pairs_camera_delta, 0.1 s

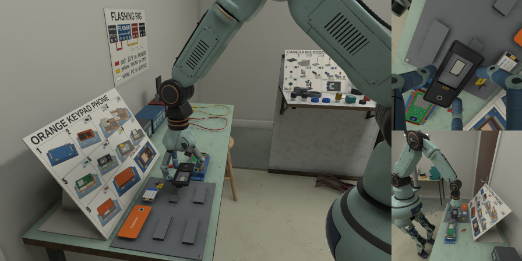R -47 125 777, 1 91 40, -99 -6 16, 66, tips 0 -43 145, 35 21 145, -35 21 145. Base. Camera 496, -1 -91 -41

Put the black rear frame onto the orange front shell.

position x=+16 y=-21 z=+44 rotation rx=+0.3 ry=+0.1 rz=-0.1 grip=-3 thumb thumb_x=+0 thumb_y=+2 thumb_z=-1 index index_x=+0 index_y=-1 index_z=+0 middle middle_x=+1 middle_y=-1 middle_z=+0 | base forward=+0 left=+0 turn_left=+0.0
